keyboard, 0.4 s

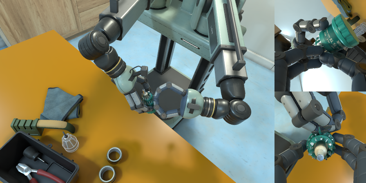R 58 468 338, 64 76 -15, -23 0 -97, 39, tips 0 -29 146, 12 28 147, -12 28 147. L 71 437 330, -97 4 22, -13 72 -69, 0, tips 0 7 129, 12 -5 131, -12 -4 130. Camera 629, 4 78 63, 100 -5 0

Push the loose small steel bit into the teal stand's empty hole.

R> x15 L> z10 thumb 0 8 0 index 0 -6 0 middle 0 -5 0
